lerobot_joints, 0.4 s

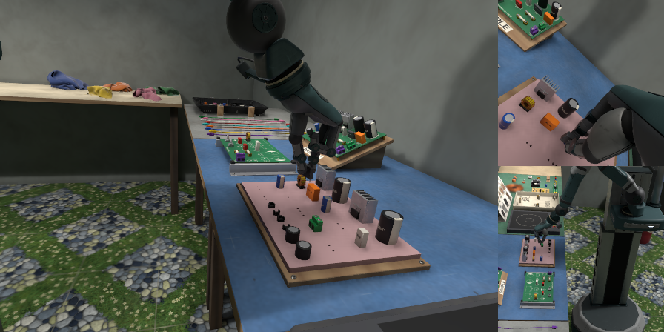R joints 89 44 117 -20 2, 82 -531 895, 2 -2 -100, -2 -100 2, 0, tips 15 35 125, 17 52 126, 6 44 66. Torso joints 725. Base. Camera -327 -302 1044, 91 -27 -33, -26 -96 8
{"j1.pos": 89.3, "j2.pos": 44.3, "j3.pos": 117.0, "j4.pos": -19.5, "j5.pos": 2.1, "grip.pos": 0, "thumb_x.pos": 15.2, "thumb_y.pos": 35.1, "thumb_z.pos": 125.0, "index_x.pos": 16.9, "index_y.pos": 52.5, "index_z.pos": 125.8, "middle_x.pos": 6.5, "middle_y.pos": 43.7, "middle_z.pos": 65.8, "t1.pos": 724.6, "forward.pos": 0.0, "left.pos": 0.0, "turn_left.pos": 0.0}

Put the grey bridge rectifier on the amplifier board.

{"j1.pos": 89.1, "j2.pos": 44.4, "j3.pos": 117.1, "j4.pos": -19.6, "j5.pos": 2.2, "grip.pos": 0, "thumb_x.pos": 16.1, "thumb_y.pos": 42.8, "thumb_z.pos": 123.0, "index_x.pos": 17.0, "index_y.pos": 50.2, "index_z.pos": 124.0, "middle_x.pos": 6.4, "middle_y.pos": 43.7, "middle_z.pos": 66.4, "t1.pos": 724.6, "forward.pos": 10.6, "left.pos": 0.0, "turn_left.pos": 0.0}
